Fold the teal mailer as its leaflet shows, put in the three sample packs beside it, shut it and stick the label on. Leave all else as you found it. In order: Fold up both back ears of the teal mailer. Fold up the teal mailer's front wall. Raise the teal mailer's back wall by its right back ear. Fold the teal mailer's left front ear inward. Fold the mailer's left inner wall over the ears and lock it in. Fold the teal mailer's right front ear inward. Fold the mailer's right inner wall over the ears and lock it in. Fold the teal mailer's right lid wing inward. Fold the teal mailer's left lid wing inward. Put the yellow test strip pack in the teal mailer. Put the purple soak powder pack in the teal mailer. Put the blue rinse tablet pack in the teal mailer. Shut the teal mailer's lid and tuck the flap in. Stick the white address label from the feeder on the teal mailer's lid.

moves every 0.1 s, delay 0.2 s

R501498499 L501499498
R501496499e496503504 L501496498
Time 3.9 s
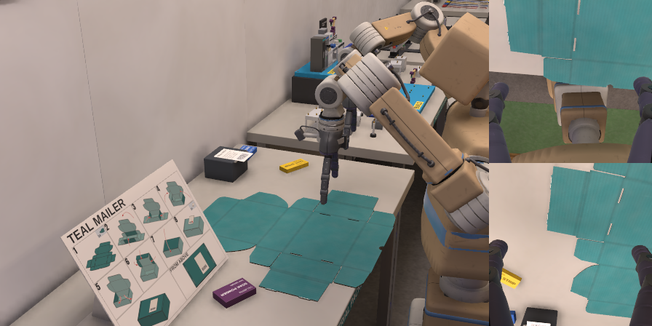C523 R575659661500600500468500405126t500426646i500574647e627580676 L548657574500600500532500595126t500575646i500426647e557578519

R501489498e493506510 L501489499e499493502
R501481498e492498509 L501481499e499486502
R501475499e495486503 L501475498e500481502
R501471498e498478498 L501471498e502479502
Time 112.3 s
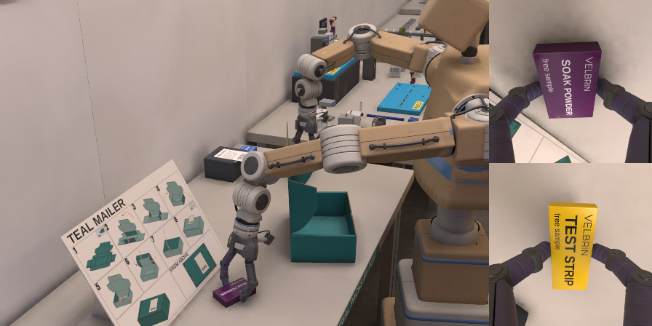C523 R547694704495600498546501411036t500474646i500527646e596603726 L489710544481597485561500420049t500532646i500466646e550619538

R516488445499509499500e480488479
R516489445499510499500e478488475
R515489446499510500500e477490471
R515489445499509500500e476486465
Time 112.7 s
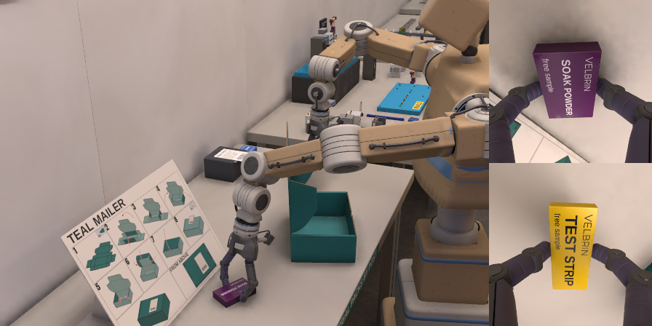C523 R554690682495600499534501406036t500474646i500527646e591599721 L488710544481597485561500420049t500532646i500466646e550619538

R515487445499509499500e476487461
R516488445500510499500e477490460
R515489445500510500500e479491457 L503495499
R510490446499510500500e483488452 L505479500
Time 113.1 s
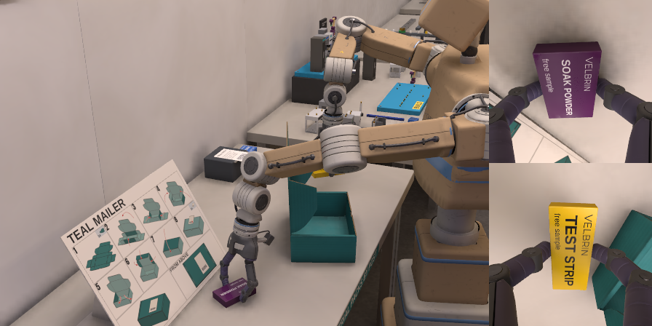C523 R561685659495600499520500402036t500474646i500527646e581593707 L488710544481597485561500420049t500532646i500466646e550618538

R503492446499510499500e486490449 L510464501500501500500
R488497449499510500500e488499450 L526466505500503499500
R475502454499510500500e490508453 L542475509500504499500
R466507460499510500500e493512456 L551481512500505500500e502485467
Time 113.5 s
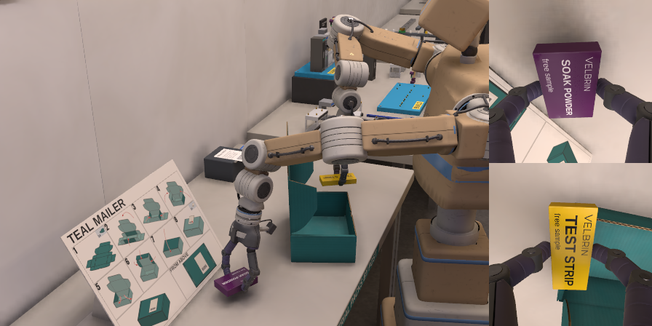C523 R564682636495600500506500400036t500474646i500527646e574588686 L491700544480597486560501420049t500532646i500466646e549612533

R465514468499509501500 L554485513500506500500e504490474
R474527480499506501500 L555487514500506499500e503488487
R487538492 L556488514499506499500e503480496
R495543500 L555487515499506499500e503475505
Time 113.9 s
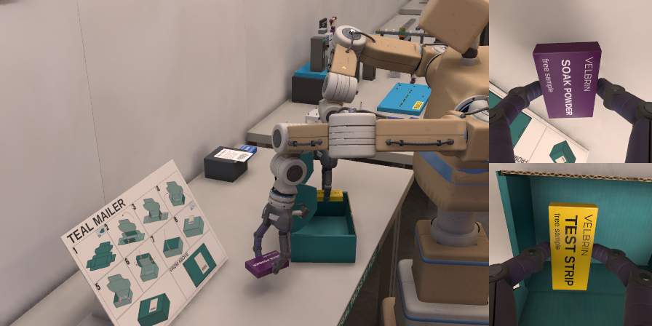C523 R551687619496600500492500400036t500474646i500527646e572593666 L512694550478597488553501415049t500532646i500466646e551603519

R500544503500500501500 L556489514499506498500e503478511
R501533502 L556488514500505498500e503478515
R501521501e500520498 L553489513500505499500e503479520
R501509502 L533494508e502487516
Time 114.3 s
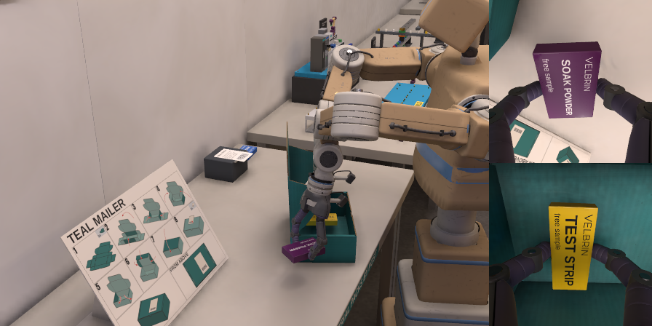C523 R548705618496600501491500400036t500474646i500527646e570605660 L534688556477597489545500411049t500532646i500466646e552593519

R501502502 L513498503e500498505
Le500501501
hold
hold
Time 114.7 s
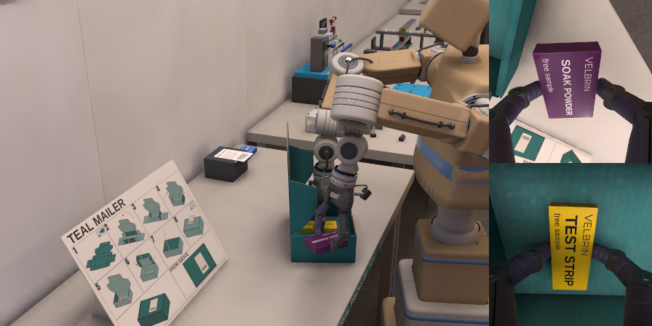C523 R548709618495600500491500400036t500474646i500527646e570611659 L545686559477597490542501409049t500532646i500466646e553588525

L502498501500501499500
hold
R501499502 L501498501500500500500
R502499503
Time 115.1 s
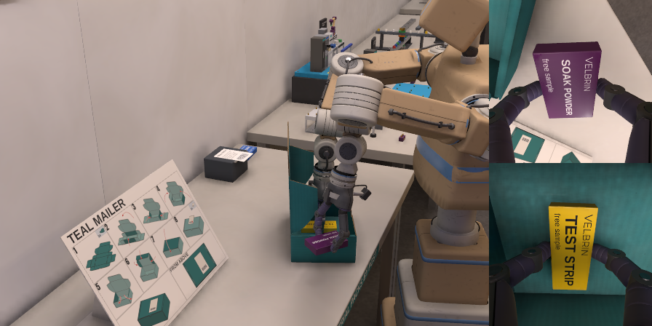C523 R548709618495600500491500400036t500474646i500527646e570610659 L545687559478597490541500409049t500532646i500466646e553587524

hold
hold
R501498501
hold
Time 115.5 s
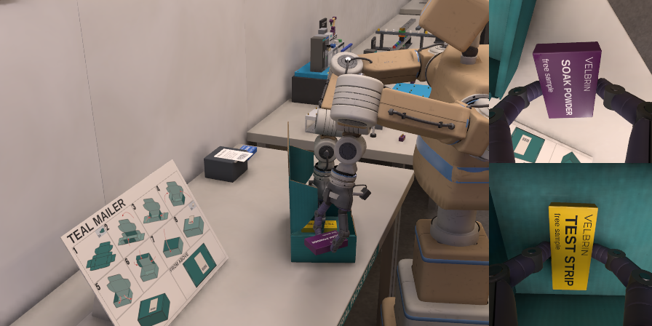C523 R548709618495600500491500400036t500474646i500527646e570610660 L545687559478597490542500409049t500532646i500466646e553587524

Rt500506498i500491498
Rt500501500i500499500
Rt500498500i500502500
Rt500496500i500504500
Rt500491500i500508500
hold
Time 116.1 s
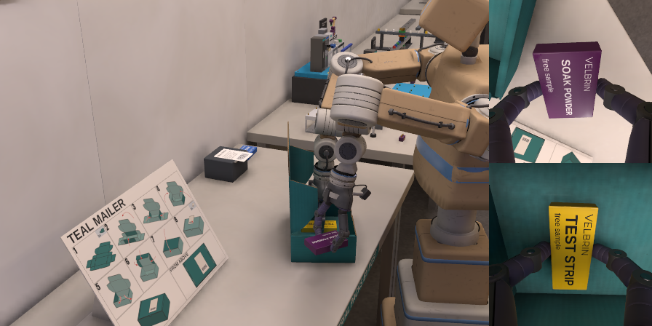C523 R548709618495600500491500400040t500472646i500529647e570610660 L545687559478597490542500409049t500532646i500466646e553587524

Rt500495500i500504500
hold
R501488501
R501467501
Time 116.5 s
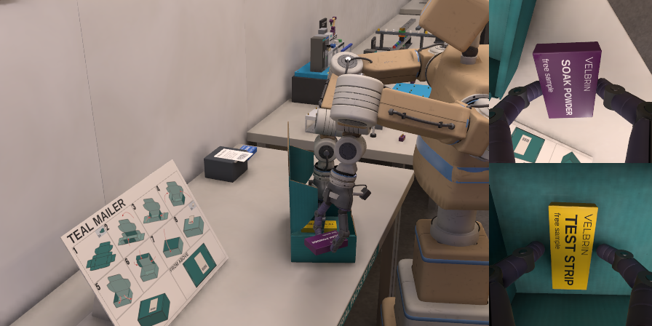C523 R548709618495600500491500400055t500464646i500535647e570610660 L545687559478597490542500409049t500532646i500466646e553587524

R503451502
R507447505500501501500
R516456514501503501500e504468519
R528470525502506503500e506468526
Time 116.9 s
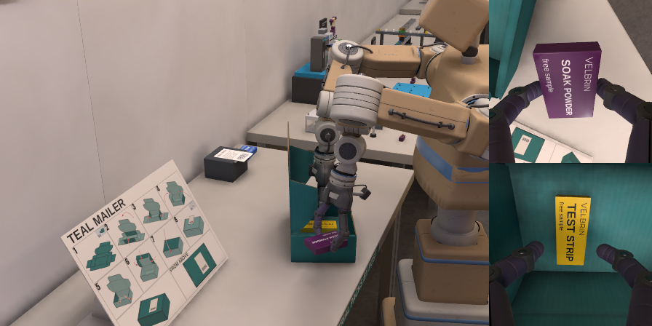C523 R549695619494600500491500400055t500464646i500535647e570603663 L545687559478597490542500409049t500532646i500466646e553587524

R536482535502508503500e507475532 L512497504500501500500
R536488542502508503500e508484535 L532492509500503501500
R530491547502508504500t500490500i500510500e510484535 L547488515500506501500e506485533
R521495552502509504500t500478500i500522500e513483535 L552487518499507500500e510481544
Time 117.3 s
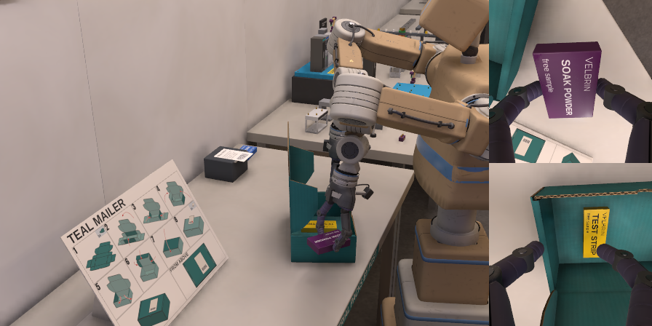C523 R560683630490599503483501402055t500464646i500535647e572590674 L548686560478597490541500409049t500532646i500466646e553587525

R513498554503509503500t500468500i500533500e514488537 L540490525499507499500e512484545
R509499554503508503500t500474500i500530499e516496541 L516495537500508499500e510493537
R505499555503508504500t500483499e518500544 L492500545500508499500
R503500554502508504500e522502544 L475503543500507500500
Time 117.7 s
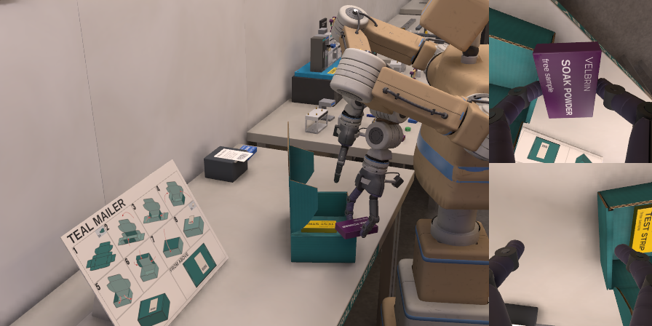C523 R567681653484598507470502404108t500437647i500561648e577583689 L565682570477597492531500405049t500532646i500466646e556580542

R502500554502508504500t500496500 L468505540500506500500
R500499554502507504500t500499500 L466508539501506500500
R498498553503506503500 L473517531501505500500
R497498553503507503500 L483530517501503501500
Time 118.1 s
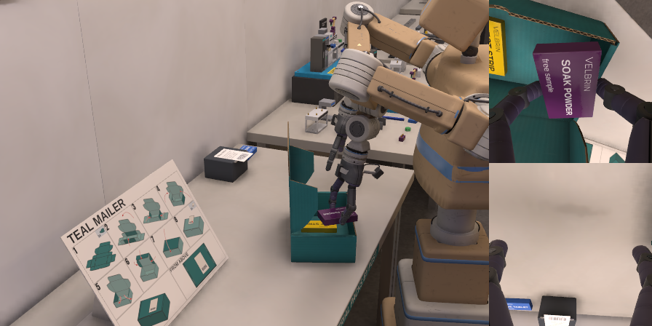C523 R566681679478597511458501409126t500425646i500574646e590585714 L552685591477597494520499402049t500532646i500466646e557584554

R496499552502507504500 L493539505
R496499553502507504500 L498544500
R495499553503506503500 L500539499e494538501
R496499553503506503500 L501528498e495532498
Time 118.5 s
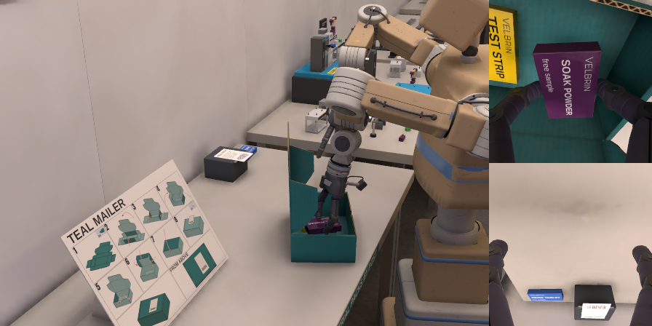C523 R564682700475596515451501413126t500426646i500574646e602588727 L547698596477597495518499402049t500532646i500466646e556594558

R495498552502506504500 L501516497e497519499
R495498553502507504500 Le499507500
R496498553503507504500
R495498553503507504500
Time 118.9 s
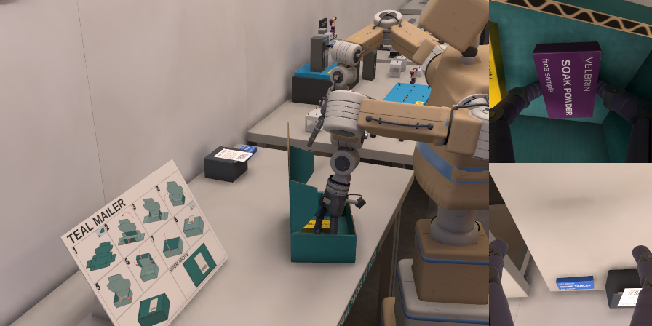C523 R560682726472594520442500419126t500426646i500574646e621596739 L547709596476597495518500402049t500532646i500466646e554607559

R496498543502505503500e513513505
R499498521e506510503
R500498505501501501500e501505501
Re496499499
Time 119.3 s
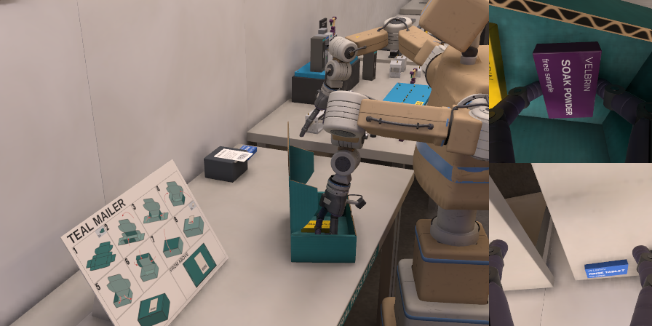C523 R558682744471593524436500423126t500426646i500574646e628602742 L547709596476597496518500402049t500532646i500466646e554607558

R500498497
hold
hold
hold
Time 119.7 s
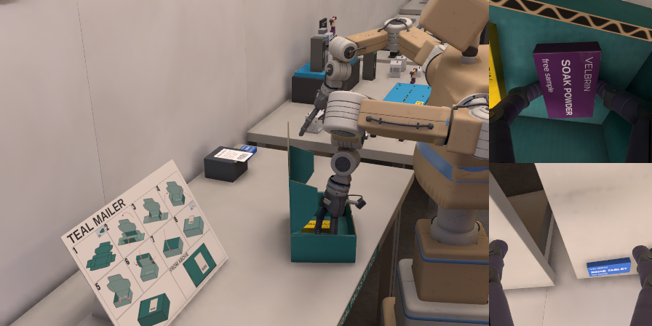C523 R558682744470592524436500423126t500426646i500574646e627601742 L547709596476597496518500402049t500532646i500466646e554607558

hold
R500498497 L500499499
R500498496 L499499499
hold
L500499499
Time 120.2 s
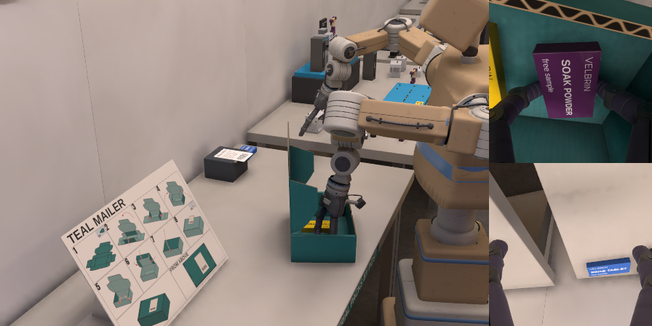C523 R558682743470592525436500423126t500426646i500574646e627601741 L547709596476597496518500402049t500532646i500466646e554607558

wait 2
Lt500495499i500508499
Lt500501500i500501500
Lt500502500i500498500
Lt500504500i500496500
Lt500508500i500492500
Lt500508500
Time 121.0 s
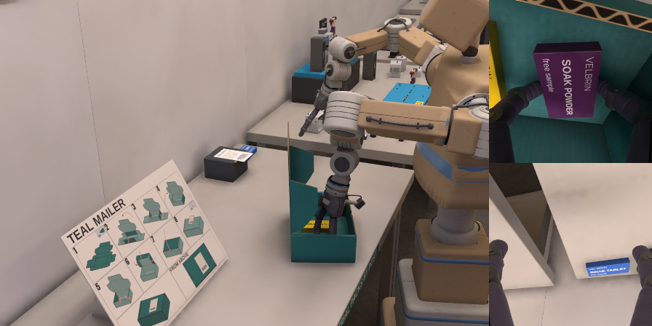C523 R558682743470592524436500423126t500426646i500574646e627601741 L547709596476597496518500402054t500534646i500464646e554607558

Lt500505500i500497500
Lt500501500
L501488499
L501467499
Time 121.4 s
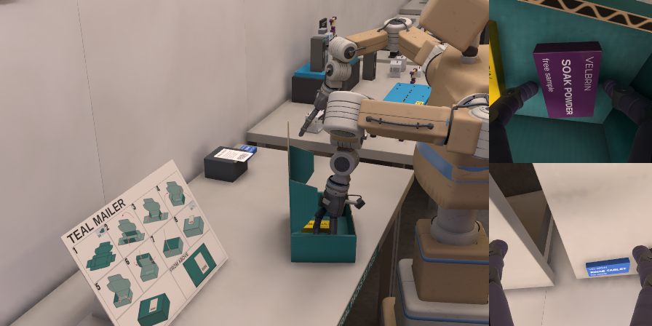C523 R558682743470592524436500423126t500426646i500574646e627601741 L547709596476597496518500402067t500542646i500458647e554607558

L502452498500501500500
L503449496500502500500
L507457488500505499500
L514470477500511499500
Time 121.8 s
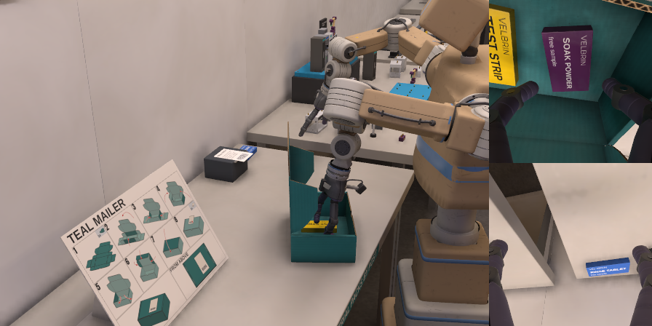C523 R558682743470592524436500423126t500426646i500574646e627601741 L547693595476597496516500401067t500542646i500458647e554595554

L518482469501516499500e497481468
L517488466501517498500
L513491466501517498500
R501498499 L507494467501517498500
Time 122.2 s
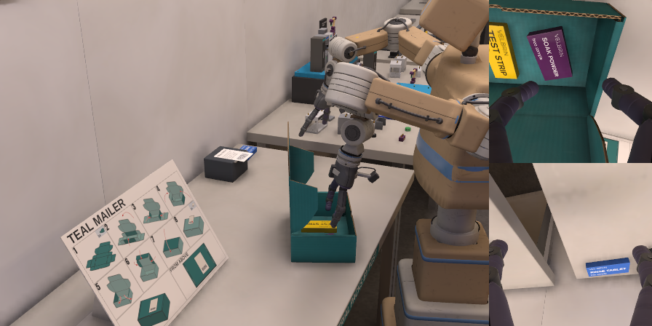C523 R558682743470592524436500423126t500426646i500574646e627601741 L553683584477597503496502400067t500542646i500458647e554586541

L501496467501518498500
L496498467500517499500
L495499475500513499500
L498499487500507499500
